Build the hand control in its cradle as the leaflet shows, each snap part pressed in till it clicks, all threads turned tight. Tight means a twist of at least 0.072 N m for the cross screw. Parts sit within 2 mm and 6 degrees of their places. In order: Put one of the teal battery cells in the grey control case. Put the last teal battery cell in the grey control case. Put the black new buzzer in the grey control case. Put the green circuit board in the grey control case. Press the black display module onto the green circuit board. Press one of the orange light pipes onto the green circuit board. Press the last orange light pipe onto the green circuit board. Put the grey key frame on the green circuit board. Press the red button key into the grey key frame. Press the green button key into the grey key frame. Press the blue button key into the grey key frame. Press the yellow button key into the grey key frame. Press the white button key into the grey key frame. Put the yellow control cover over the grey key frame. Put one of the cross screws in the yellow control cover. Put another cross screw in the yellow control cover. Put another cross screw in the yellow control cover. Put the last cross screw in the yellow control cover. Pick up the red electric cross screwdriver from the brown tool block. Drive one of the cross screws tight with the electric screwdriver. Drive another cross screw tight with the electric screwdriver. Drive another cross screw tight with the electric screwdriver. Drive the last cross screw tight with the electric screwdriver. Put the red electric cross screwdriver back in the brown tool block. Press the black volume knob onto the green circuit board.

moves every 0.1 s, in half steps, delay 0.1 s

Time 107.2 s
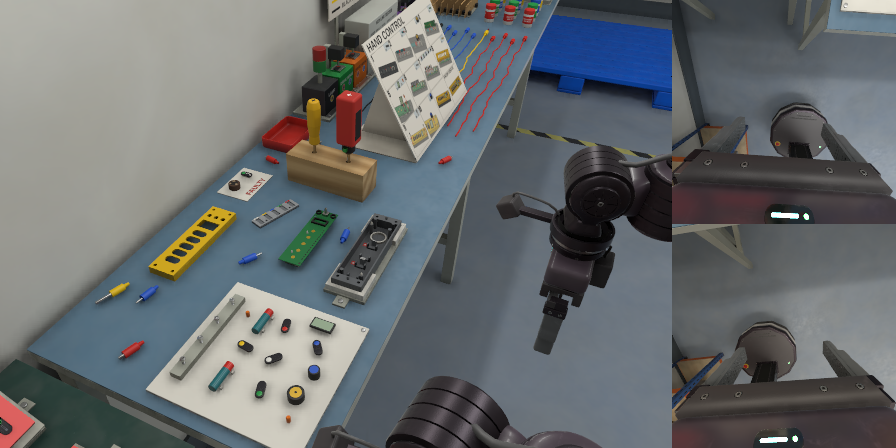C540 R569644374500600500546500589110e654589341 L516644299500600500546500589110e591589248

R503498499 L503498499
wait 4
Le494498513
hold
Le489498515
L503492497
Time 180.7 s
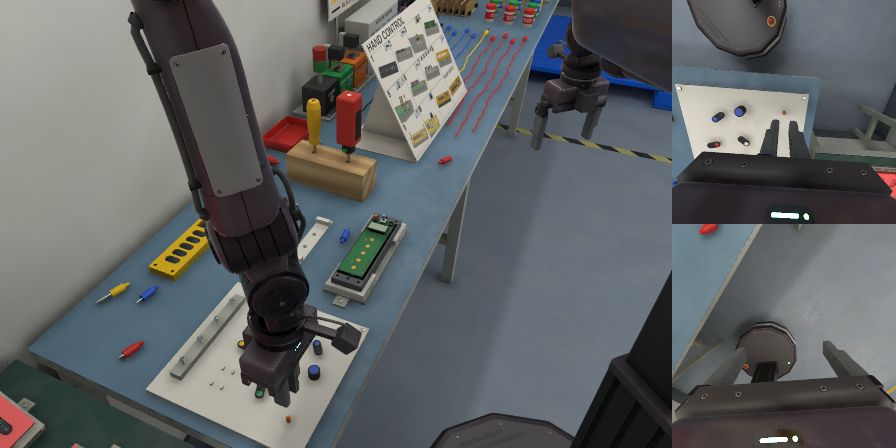C540 R609644489500600500594500533110e648589407 L480663357501600500456501410013e469518351

hold
L502516501500500500506
L502536501
L502550501499500502500e498552528
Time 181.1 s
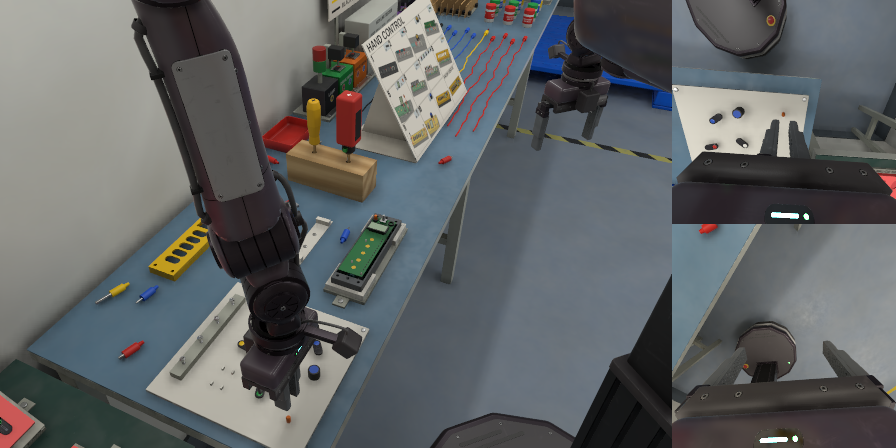C540 R610644489500600500594500533110e648589407 L481666357501600500456501410013e469520352

L503556499
L506548496
L502530501
L501514498
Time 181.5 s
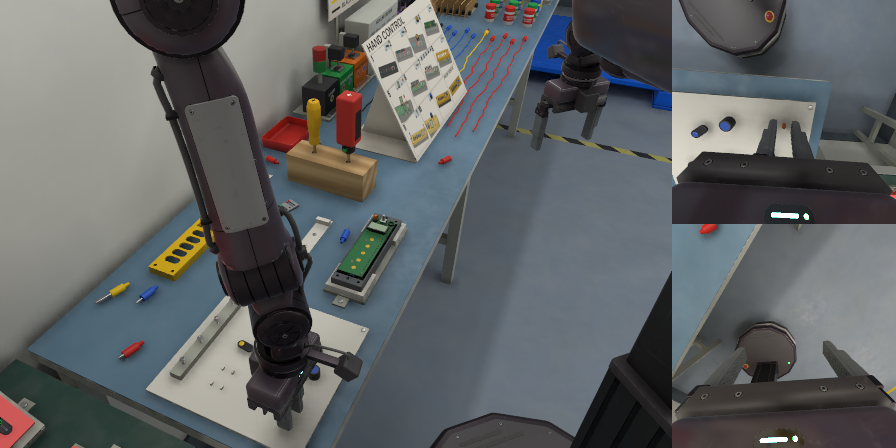C540 R609644489500600500594500533110e648589407 L481677357500600500456500410019e469531358

hold
L503498499
hold
L503498499500500500481
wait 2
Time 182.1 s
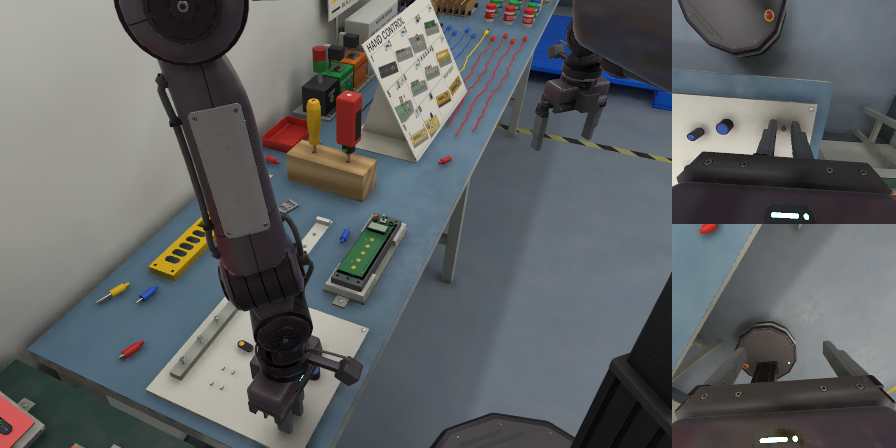C540 R610644489500600500594500533110e648589407 L481678357500600500456500410019e469533359

hold
hold
hold
L501496498
L501484498
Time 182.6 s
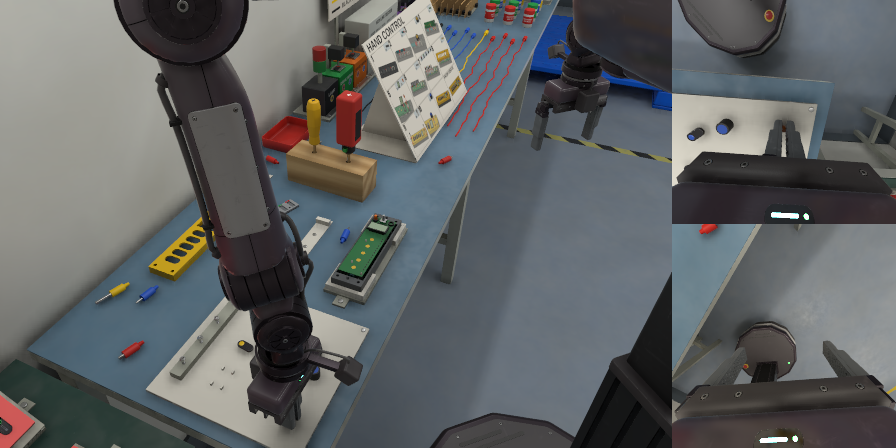C540 R610644489500600500594500533110e648589407 L481678357500600500456500410005e469533359

L503464499
L502438501
L505418504
L511410518
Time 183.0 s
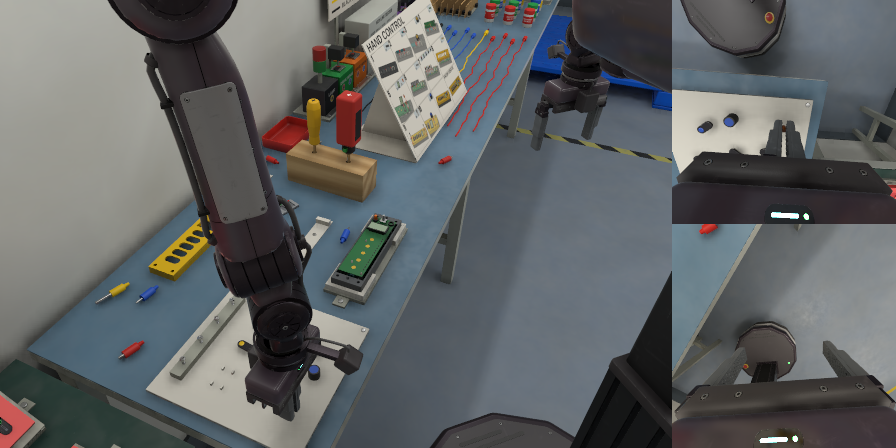C540 R609644489500600500594500533110e648589407 L481670357500600500456500410005e468525355

L520414538
L529434562
L538460581
L541482592
